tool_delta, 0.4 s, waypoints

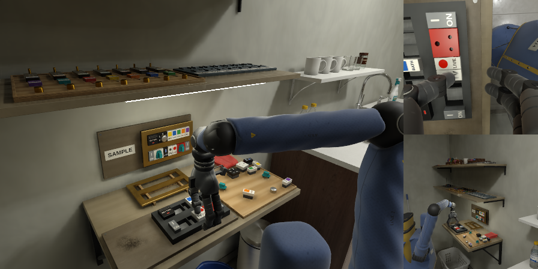R 17 533 620, 1 100 -2, 51 -2 -86, 51, tips 0 -38 175, 15 36 178, -15 36 178. Base. Camera 602, 1 38 93, 100 -2 0

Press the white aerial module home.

R501501516494500500507t500494504i500506500m500506500 B500500500
